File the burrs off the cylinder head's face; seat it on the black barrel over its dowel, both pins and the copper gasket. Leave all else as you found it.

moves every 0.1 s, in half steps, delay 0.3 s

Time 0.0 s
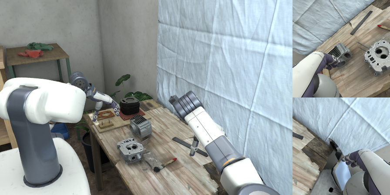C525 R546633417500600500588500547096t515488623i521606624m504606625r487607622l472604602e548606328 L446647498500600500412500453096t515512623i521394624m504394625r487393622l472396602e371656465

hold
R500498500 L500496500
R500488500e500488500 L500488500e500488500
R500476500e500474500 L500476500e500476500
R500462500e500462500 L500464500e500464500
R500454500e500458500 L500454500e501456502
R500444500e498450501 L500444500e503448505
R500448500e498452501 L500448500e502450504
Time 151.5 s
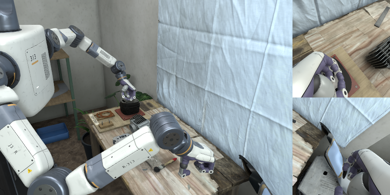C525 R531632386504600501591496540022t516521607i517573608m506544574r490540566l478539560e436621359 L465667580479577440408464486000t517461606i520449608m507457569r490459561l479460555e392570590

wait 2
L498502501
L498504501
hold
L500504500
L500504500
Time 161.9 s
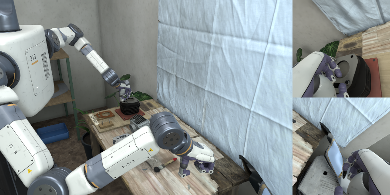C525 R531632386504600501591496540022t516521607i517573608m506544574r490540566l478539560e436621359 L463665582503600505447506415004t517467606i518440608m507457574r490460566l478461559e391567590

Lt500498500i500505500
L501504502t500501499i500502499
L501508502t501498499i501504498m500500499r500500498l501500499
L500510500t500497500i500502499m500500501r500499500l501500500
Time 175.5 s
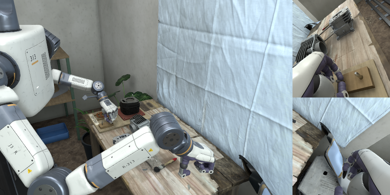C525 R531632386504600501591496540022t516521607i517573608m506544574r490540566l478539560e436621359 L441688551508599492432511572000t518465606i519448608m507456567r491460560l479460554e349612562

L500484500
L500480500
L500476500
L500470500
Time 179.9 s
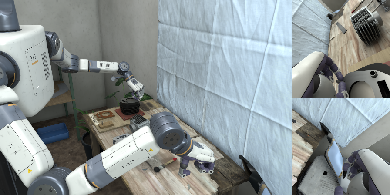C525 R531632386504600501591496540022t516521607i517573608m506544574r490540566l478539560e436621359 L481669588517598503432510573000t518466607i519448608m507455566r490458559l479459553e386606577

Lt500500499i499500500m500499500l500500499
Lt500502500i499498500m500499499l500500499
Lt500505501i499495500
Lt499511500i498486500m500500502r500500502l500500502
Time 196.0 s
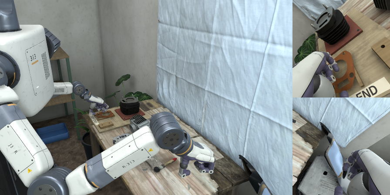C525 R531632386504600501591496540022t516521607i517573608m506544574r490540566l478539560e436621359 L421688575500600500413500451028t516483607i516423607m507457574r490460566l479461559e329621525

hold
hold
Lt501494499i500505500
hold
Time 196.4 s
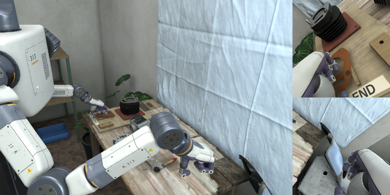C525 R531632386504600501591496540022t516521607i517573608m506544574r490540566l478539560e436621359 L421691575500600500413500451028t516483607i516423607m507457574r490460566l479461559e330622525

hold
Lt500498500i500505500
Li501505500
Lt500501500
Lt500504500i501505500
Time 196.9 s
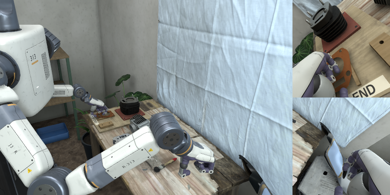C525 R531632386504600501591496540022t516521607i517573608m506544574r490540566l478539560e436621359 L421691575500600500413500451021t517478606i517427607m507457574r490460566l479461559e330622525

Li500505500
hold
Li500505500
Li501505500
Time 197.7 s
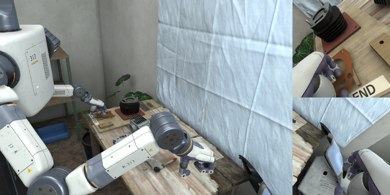C525 R531632386504600501591496540022t516521607i517573608m506544574r490540566l478539560e436621359 L421691575500600500413500451019t517482607i518437608m507457574r490460566l479461559e330622525

Li501506498m500500497r500500497
Lm500500497r500500497l500500498
Lm500500497l500500498
Li501506497m500500497r500500497l500500498
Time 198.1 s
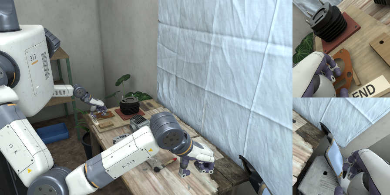C525 R531632386504600501591496540022t516521607i517573608m506544574r490540566l478539560e436621359 L421691575500600500413500451018t517479607i518435608m507457571r490460563l479461557e330622525

Lm500500497r500500497l500499498
hold
hold
Lm500499498r499499499l500499499
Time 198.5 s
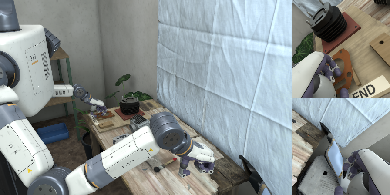C525 R531632386504600501591496540022t516521607i517573608m506544574r490540566l478539560e436621359 L421691575500600500413500451018t517479607i517435609m507457568r490460560l479461555e330622525

L500498500
L500496500
L500492500r500498499
L500488500
L500484500
L500478500
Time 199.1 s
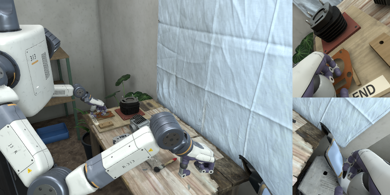C525 R531632386504600501591496540022t516521607i517573608m506544574r490540566l478539560e436621359 L421691575500600500413500451018t517479607i517435609m507456564r490459558l478459553e330622525

L500470500
L503460501
L509450504
L515436510
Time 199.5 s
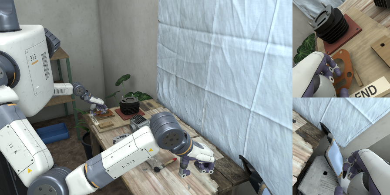C525 R531632386504600501591496540022t516521607i517573608m506544574r490540566l478539560e436621359 L421688575500600500413500451018t517479607i517435609m507456564r490457557l478459553e329621525

L521418513
L529410520
L543414529t498498499
L558438539
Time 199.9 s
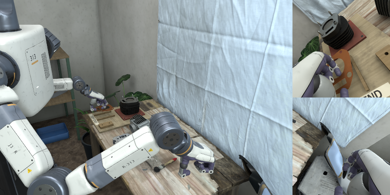C525 R531632386504600501591496540022t516521607i517573608m506544574r490540566l478539560e436621359 L422678576500600500413500451018t517479607i517435609m507456564r490457557l478459553e328619527

L573468549
L576490551
L565498544
L544500530
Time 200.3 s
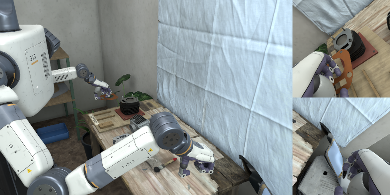C525 R531632386504600501591496540022t516521607i517573608m506544574r490540566l478539560e436621359 L431661581500600500413500451018t517479607i517435609m507456564r490457557l478459552e333618539

hold
L504500503500500500500
hold
hold
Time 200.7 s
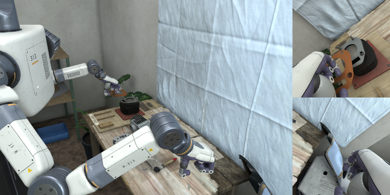C525 R531632386504600501591496540022t516521607i517573608m506544574r490540566l478539560e436621359 L443660590500600500413500451018t516479607i517435608m507456564r490457557l478459552e345620550

hold
hold
hold
hold
hold
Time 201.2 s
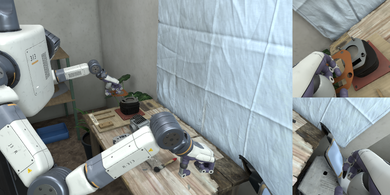C525 R531632386504600501591496540022t516521607i517573608m506544574r490540566l478539560e436621359 L444660590500600500413500451018t516479607i517435608m507456564r490457557l478459552e346620550

L516502496497500499500
L532504492494500497500
L548504487491500496500
L553504484491498496500
L555504483491498496500
L551506485490498494500
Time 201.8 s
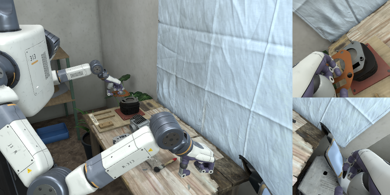C525 R531632386504600501591496540022t516521607i517573608m506544574r490540566l478539560e436621359 L448661589501600497413500451018t516479607i517435608m507456564r490457557l478459552e348621551

L538512490
L522516495495500498500
L508512498
hold
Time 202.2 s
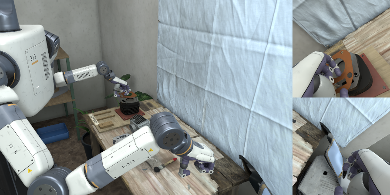C525 R531632386504600501591496540022t516521607i517573608m506544574r490540566l478539560e436621359 L459662586504599490413499450018t516479607i517435608m507456564r490457557l478459552e357624553

hold
hold
L500506500
L500510500499500498500
L500514500
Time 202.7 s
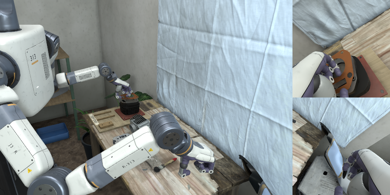C525 R531632386504600501591496540022t516521607i517573608m506544574r490540566l478539560e436621359 L460664586504599489413498450018t516479607i517435608m507456564r490457557l478459552e359625553

L498512501499500498500
L500508500
hold
hold
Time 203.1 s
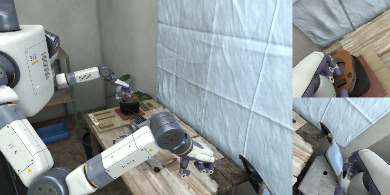C525 R531632386504600501591496540022t516521607i517573608m506544574r490540566l478539560e436621359 L460666586505599488413499450018t516479607i517435608m507456564r490457557l478459552e359626553

hold
L500506500
L500510500
L500514500
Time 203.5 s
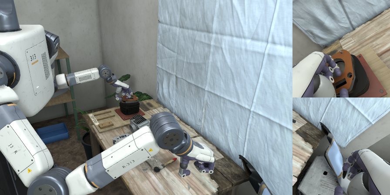C525 R531632386504600501591496540022t516521607i517573608m506544574r490540566l478539560e436621359 L461667586505599488413499450018t516479607i517435608m507456564r490457557l478459552e359626552

L500512500
L500508500
hold
hold
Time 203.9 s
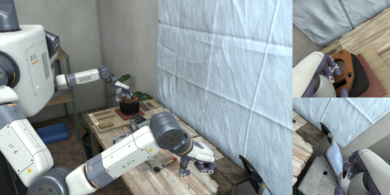C525 R531632386504600501591496540022t516521607i517573608m506544574r490540566l478539560e436621359 L461669586505599488413499450018t516479607i517435608m507456564r490457557l478459552e359626552

R490506519502492499500 L500502500i501504498
R478512539502482499500 Lt500499500i500502500
R466520562504472500500 L500502500t500501500i500499500
R458524578506466499500 Lt500504500i500497500
R454530587506462499500 L500496500t498506500i499494499
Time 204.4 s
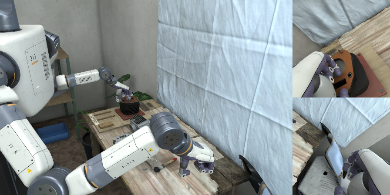C525 R531632386504600501591496540022t516521607i517573608m506544574r490540566l478539560e436621359 L461670586505599488413499450018t516479607i517435608m507456564r490457557l478459552e359626552

R453530588505460497500 L500490500t499505500i498487499m500501504r500500502l500501502
R453528588505460497500 L500482500t500501499i499490499m500500506r500503504l501502503
R451528589506460499500 L500476500i499494499m500500506r500502506l501503503
R453528588506462499500 L500468500i500499500m500500506l501502503
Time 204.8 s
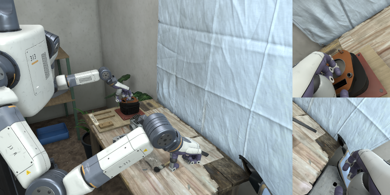C525 R523637402504600506579493561022t516521607i517573608m506544574r490540566l478539560e432625362 L461670586506599488413499450023t516482607i517433608m507456564r490457557l478459552e359627552

R454528587506462499500 L501464497r500500504l500500502
R453528588506462499500 L509458488495496503500l500500502
R453528588506460499500e498516538 L520452475488492507500r500500502
R455530589506460499500 L537440459479488512500l500500502
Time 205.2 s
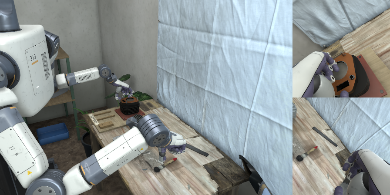C525 R513643419504599511560489580022t516521607i517573608m506544574r490540566l478539560e429629366 L461665586505599488413499450028t516483607i516423607m507456571r490460563l479462556e359626553

R455530589506460499500 L544430448472486515500m499500501r500500501
R455528589506462499500 L548432446468484517500
R453528588506462499500e514496522 L544442448468482517500
R453528588506462499500e524486510 L540456453469482519500
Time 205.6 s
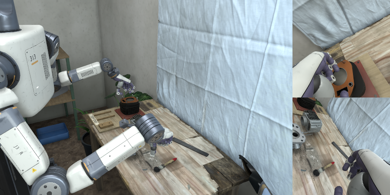C525 R503649438501599515536485592022t516521607i517573608m506544574r490540566l478539560e429632373 L464655581502598481416492447028t516483606i516423608m507456574r490460565l479462558e364625557

R453528588506460499500e536476503 L539466455469482519500
R454528587506460499500e536478516 L537478459468482517500
R456530586506462499500e528488539 L534490463467482518500
R455528589506462499500 L531498465468482517500e550492504
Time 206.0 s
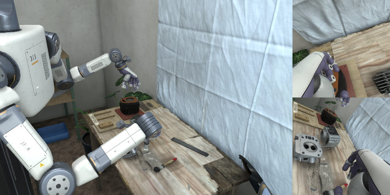C525 R494654456498598519510481598022t516521607i517573608m506544574r490540566l478539560e431631378 L473643569494592460425470441028t516483606i516423608m506456574r490460566l478462559e381623563

R454528590508462498500 L529502466468482517500e535478517
R454526590506462499500 L528504468468482517500e526470527
R455526584506462499500 L528504468468482517500e526472522
R464520570505470497500e519482558 L528502468468480517500e529480511
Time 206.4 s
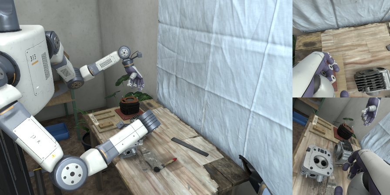C525 R484660473493597522483478596022t516521607i517573608m506544574r490540566l478539560e437628385 L480640560490579440438448442028t516483606i516423608m506456574r490460566l478462559e394622563

R474516549504478498500e519480535 L527504467468480517500e529484507
R488508525e514486517 L526504465468482517500e530496497
R496502509 L528504464468482517500e529498495
L528504464468482517500e528498493
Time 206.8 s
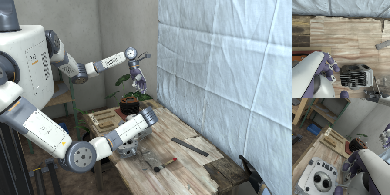C525 R475665490488597523459474587022t516521607i517573608m506544574r490540566l478539560e440626399 L485640553490563423453429448028t516483606i516423608m506456574r490460566l478462559e400617567

L528504464471482518500e528502489
L531504460470482516500
L532506455468482517500
L536506450468482517500
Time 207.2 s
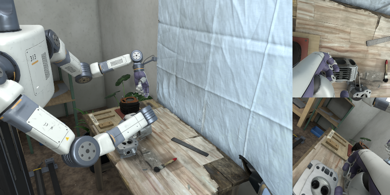C525 R474666494488596523455474585022t516521607i517573608m506544574r490540566l478539560e442624402 L491640546494544410469414460028t516483606i516423608m506456574r490460566l478462559e406616567

L539504446469482519500
R500500500500498500500 L543504442469482519500
L542504440470482516500
L537504447477484513500
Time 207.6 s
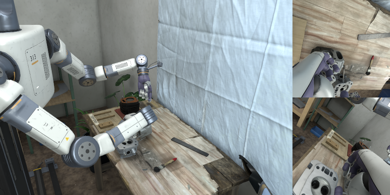C525 R474666493488596523455474585022t516521607i517573608m506544574r490540566l478539560e442624401 L498640537501523403484404477028t516483606i516423608m506456574r490460566l478462559e412619561

L526502460482488510500
L513502479
L505500493496498502500
hold
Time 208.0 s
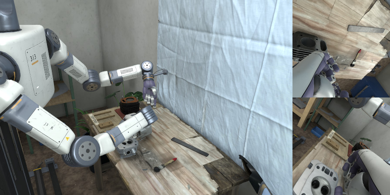C525 R474666493487596523454474585022t516521607i517573608m506544574r490540566l478539560e442624402 L506640526510505401496400494028t516483606i516423608m506456574r490460566l478462559e419623553

hold
Rt500500501i500502501m500500501
Rt501490509i499514505m499503511r500499505l501499501
Rt501473514i500536506m498527534r498509529l501499514
Rt500456507i503548500m497565538r495545548l497519540
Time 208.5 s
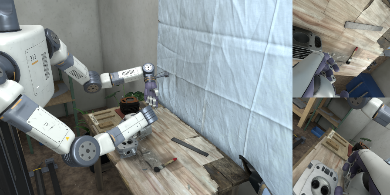C525 R474666493487596523454474585022t516521607i517573608m506544574r490540566l478539560e442624402 L508640522514500401500400500028t516483606i516423608m506456574r490460566l478462559e421624551

Rt498453491i505542494m499579522r496577538l492562540
Rt496468487m500558502r498581510l489582513
Rt499484490m500527494r501545495l493565488
Rm500511495r502521491l498532479
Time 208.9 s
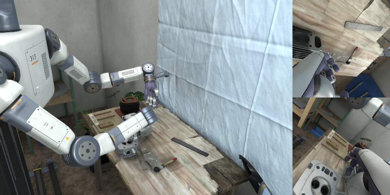C525 R474666493487596523454474585096t517488620i517614613m504583615r486561607l478544588e442624402 L508640522514500401500400500028t516483606i516423608m506456574r490460566l478462559e421624551

Rt501497496r502508495l500511488
R494506494500502500500t500506505i500495505m500497504r502498503l503498502
R484518484t500505504i500495504m500496504r501496504l502496505e497506470
R475532475500502500500i500494505m500495504r500495504l502496505e493510458
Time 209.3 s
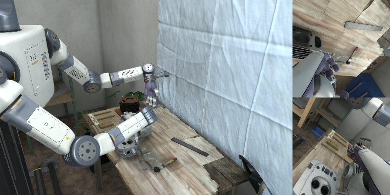C525 R474666493487596523454474585096t515464608i521629607m504628610r486626608l469622587e442624402 L508640522514500401500400500028t516483606i516423608m506456574r490460566l478462559e421624551

R475540475t500504503i500495504m500496504r500497503l500499501
R480546484m500497503
R487548493500502500500
R494544501t500499499i500498501m500499500
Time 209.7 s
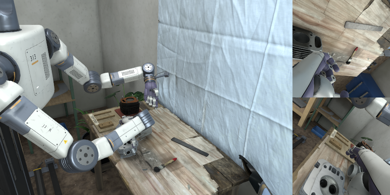C525 R470671490488596523455474585096t515469611i521624612m504624613r488624610l471618591e441625397 L508640522514500401500400500028t516483606i516423608m506456574r490460566l478462559e421624551

R496540505t500504502i500496502m500497501
R497530504t500499499i501499500m500499500
R499516503t500505503i500497502m500498501
Rt500499500i500502499m500501500
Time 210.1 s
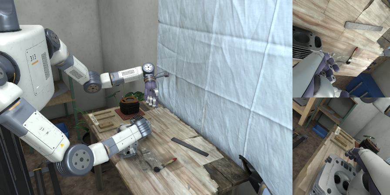C525 R468680489488596524456474586096t515471613i520620615m504622616r488622612l472617592e438628396 L508640522514500401500400500028t516483606i516423608m506456574r490460566l478462559e421624551

Ri500502499
hold
Rt500502501i500495503m500495503r500493504l500495505
Rt500505503i500495504m500495504
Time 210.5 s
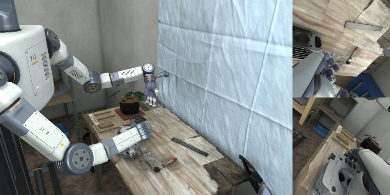C525 R468683489488596524456474586096t515474615i521619616m504620616r488622612l472617592e437629397 L508640522514500401500400500028t516483606i516423608m506456574r490460566l478462559e421624551

Rt500505503m500495504r500494504l500495504
Rt500504502i500496503m500495503r500495503l500493505
Ri500494504m500494503r500495503l500491506
Rt500502501i500493504m500494503r500495503
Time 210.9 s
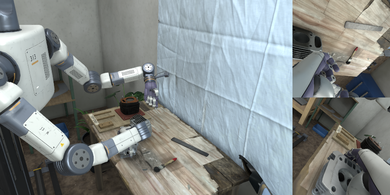C525 R468683489488596524456474586096t515476616i521616618m504617619r488616616l472611597e437629397 L508640522514500401500400500028t516483606i516423608m506456574r490460566l478462559e421624551

Rt500503502i500498501m500495503r499495503l500496502
R501502497500498500500t500504502m500495502r499495503l500496502
R501502497t500505503m500495502r500495502
Rt500506503m500495501r500499500l500502499
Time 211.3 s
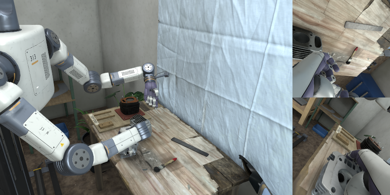C525 R468682490488596524456473586096t515479618i521613621m504610623r488611619l472602604e437629397 L508640522514500401500400500028t516483606i516423608m506456574r490460566l478462559e421624551

Rm500501500
Rt500505502r500501500
Rt500504502
Rl500503498
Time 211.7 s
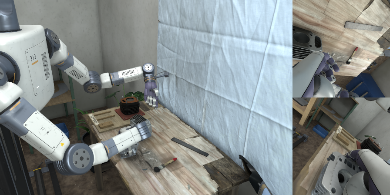C525 R468682489488596524455473585096t515485622i521612621m504606625r487608621l472600604e437629398 L508640522514500401500400500028t516483606i516423608m506456574r490460566l478462559e421624551

Rt500499500i500497501m500499500r500498500
R500498500t500522504i500486505m500493501r501495501
R500494500t501545502i500475506m500486501r501493502
R499488498t503562496i499467506m500482502r501492502
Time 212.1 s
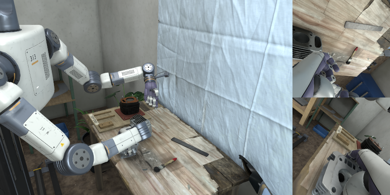C525 R468682489488596524455473585096t515487623i521613621m504608625r487610621l472602603e437629397 L508640522514500401500400500028t516483606i516423608m506456574r490460566l478462559e421624551

R497478499i499467505m500482501r501491502
R497464499t501552494i500467505r502488503 L500500500
R496454497
R498466496t499552494r503487503
